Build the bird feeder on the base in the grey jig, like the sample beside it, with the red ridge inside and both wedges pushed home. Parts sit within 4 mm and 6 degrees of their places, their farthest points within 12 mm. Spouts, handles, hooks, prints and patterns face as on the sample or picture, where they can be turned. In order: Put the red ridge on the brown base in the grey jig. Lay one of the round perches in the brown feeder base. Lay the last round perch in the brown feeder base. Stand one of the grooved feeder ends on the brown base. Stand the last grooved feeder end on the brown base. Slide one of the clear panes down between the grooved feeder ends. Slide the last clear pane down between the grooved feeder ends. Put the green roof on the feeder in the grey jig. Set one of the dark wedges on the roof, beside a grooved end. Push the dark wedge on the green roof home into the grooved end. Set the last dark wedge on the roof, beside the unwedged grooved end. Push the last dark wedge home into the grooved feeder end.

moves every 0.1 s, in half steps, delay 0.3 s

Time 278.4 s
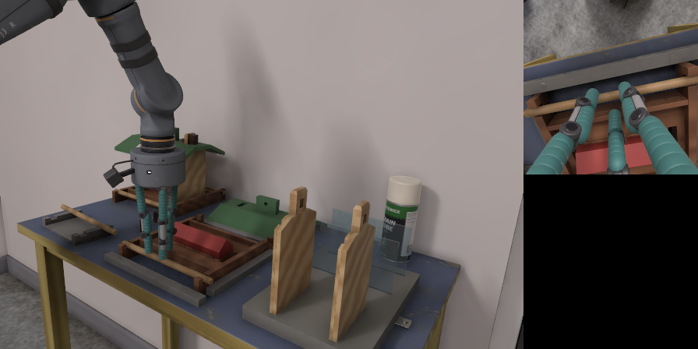C515 R452585431500600501400500510032e430466401

R431490566499502502500
R424500569499504502500
R422504570500504500500
R421506572
R421506574502502501500
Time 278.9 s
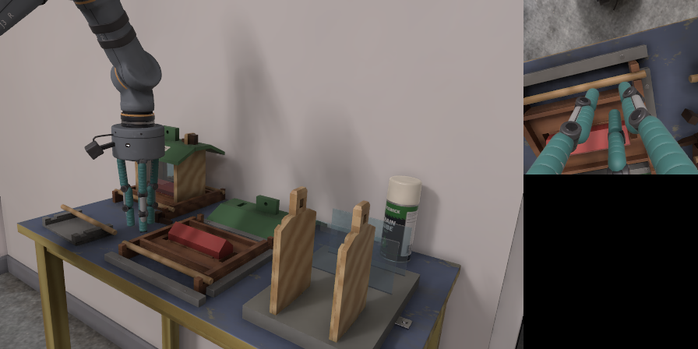C515 R438579444500600501401500512032e422462406

R421506574
R421508572500502500500
R422508570500502500500e456526551
R422510570
R423510568502502501500
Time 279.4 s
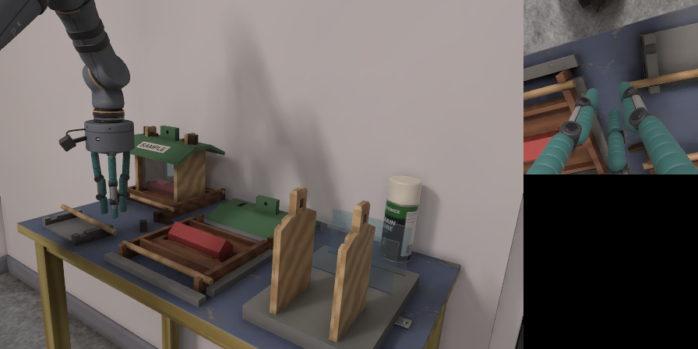C515 R417580464500600500401500515031e410465421

R428510562
R440510555
R457506537
R475504522
R489502510
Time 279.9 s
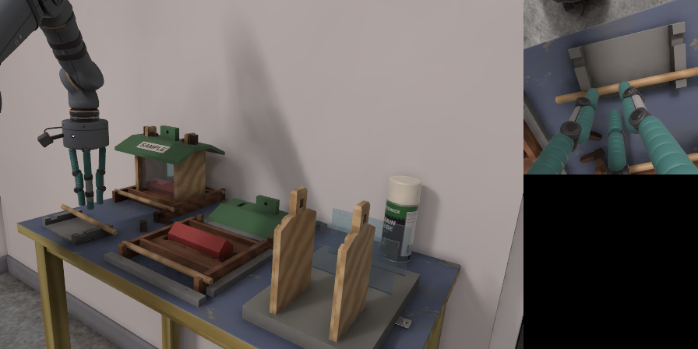C515 R396583482500600500401500516031e398471436

hold
hold
hold
hold
R500508500500500500507
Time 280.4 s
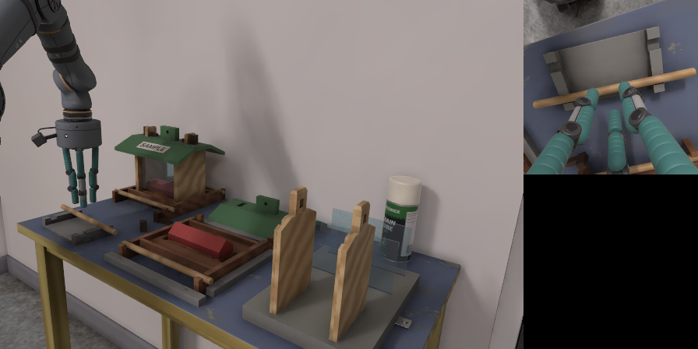C515 R391584486500600500401500516031e394474440

R500520500
R500534500
R500544500
R500542500501500498500
R500534500
